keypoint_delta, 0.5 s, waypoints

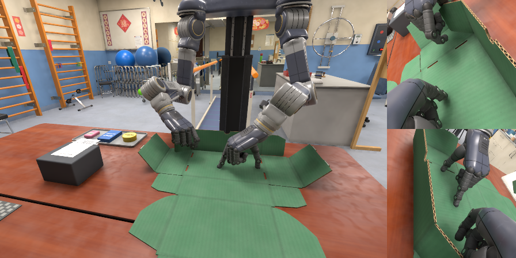R -33 308 579, 8 100 -6, 74 -10 -66, 30, tips 16 16 107, 16 78 108, 6 43 75, -10 40 66, -21 39 59. L 136 325 490, 2 100 -2, 100 -3 -5, 70, tips 16 9 123, 15 -108 123, 6 -44 74, -10 -40 66, -22 -39 60. Base. Camera 1052, -1 38 93, 100 2 0

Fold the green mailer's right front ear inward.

R562504468497500492505501519t500500500i500500500m500500499r500500500l500500500 L500516503502499503511503504t503499500i503503501m500500499r500500500l500500500 B500500500
